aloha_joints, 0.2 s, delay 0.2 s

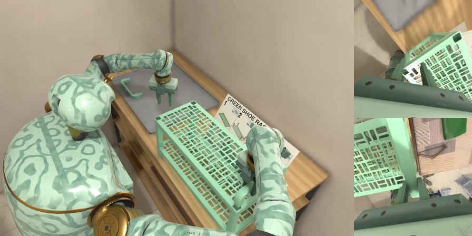R joints 129 53 -115 106 142 -106 81, 456 -276 1106, -1 0 -100, 2 -100 0, 24. L joints 93 51 -73 108 138 -131 144, 465 252 1079, 3 1 -100, 65 -76 1, 40. Torso joints 339. Base. Camera 25 -543 1825, 39 62 -68, 84 -54 -1
[1.627, 0.892, -1.267, 1.879, 2.414, -2.286, 2.522, 0.36, 2.256, 0.920, -2.001, 1.853, 2.485, -1.844, 1.418, 0.22, 0.339, 0.000, 0.000, 0.000]

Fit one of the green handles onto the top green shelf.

[1.627, 0.892, -1.266, 1.879, 2.414, -2.286, 2.521, 0.36, 2.236, 0.923, -2.000, 1.861, 2.460, -1.825, 1.415, 0.13, 0.339, 0.000, 0.000, 0.000]
